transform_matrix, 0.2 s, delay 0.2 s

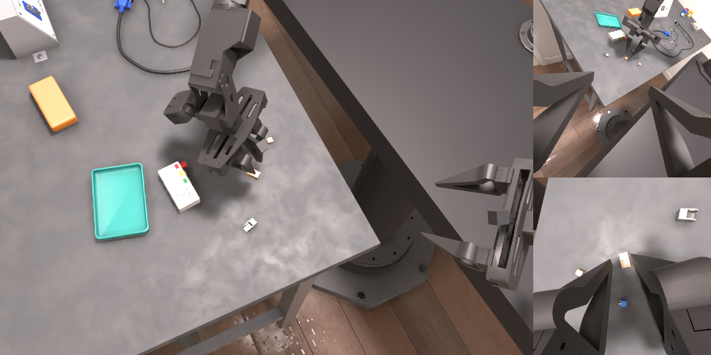R 393 -44 820, -19 28 -94, 83 56 0, 23. L 268 203 999, 46 -68 -57, -75 -64 16, 66. Camera 603 287 1623, -25 -34 -91, -86 50 5
right matrix: -0.527 0.828 -0.190 0.393 0.779 0.560 0.280 -0.044 0.339 0.000 -0.941 0.820; gripper: 0.023
left matrix: 0.475 -0.750 0.460 0.268 -0.352 -0.641 -0.683 0.203 0.807 0.162 -0.568 0.999; gripper: 0.066

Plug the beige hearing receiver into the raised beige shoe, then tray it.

right matrix: -0.462 0.831 -0.309 0.399 0.681 0.556 0.476 -0.050 0.568 0.010 -0.823 0.822
left matrix: 0.476 -0.750 0.460 0.268 -0.352 -0.642 -0.682 0.202 0.806 0.162 -0.569 0.999
